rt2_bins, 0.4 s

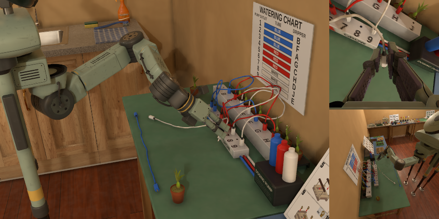R 690 -312 124, 68 -16 -71, 13 -93 33, 13. Base. Camera 133 -1215 720, 34 83 -44, 91 -41 -6

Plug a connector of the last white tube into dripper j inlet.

0 144 118 128 142 82 93 255 128 128 128
